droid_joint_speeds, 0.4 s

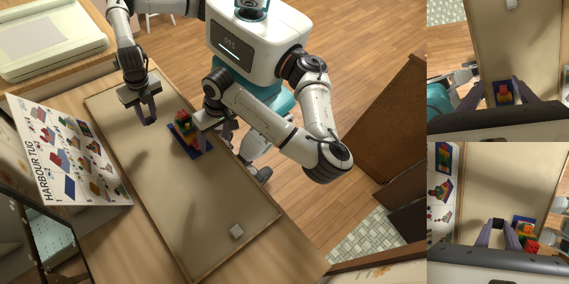R joints 102 22 -94 93 -79 90 -18, 458 -62 120, 1 0 -100, -100 2 -1, 31. L joints 96 48 -78 124 -77 101 -16, 350 172 146, 0 -1 -100, 100 -8 0, 80. Torso joints 269. Base. Camera 638 489 816, -36 -40 -84, -77 64 2

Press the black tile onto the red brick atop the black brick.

[0.23, -0.15, 0.13, 0.40, 0.26, 0.03, 0.64, 1.00, -0.12, 0.59, 0.05, 0.09, -0.08, 0.03, -0.52, 0.38, 0.002, 0.000, 0.000, 0.000]
